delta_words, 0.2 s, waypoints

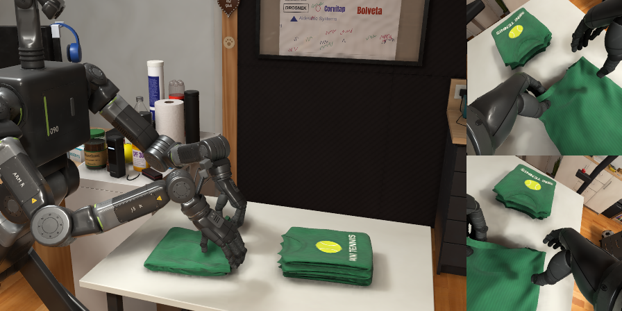R -29 665 1185, -3 97 26, 94 12 -32, 78, tips 15 0 124, 22 93 125, 4 93 125, -13 94 122, -28 95 107. L -28 664 1331, -33 94 -12, -91 -28 32, 3, tips 17 -42 123, 21 -60 126, 4 -59 126, -13 -53 122, -28 -54 109. Base. Camera 1531, 0 32 95, 100 0 0

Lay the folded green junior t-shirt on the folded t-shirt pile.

R left 3 away 2 tipnear 2 tipleft 3 open 3t500499500i500501500m500501500r500501500l500501500 L left 1 up 6 away 1 tipnear 1 close 3t502476488i499520492m501510496r500501500l500500500 B500500500
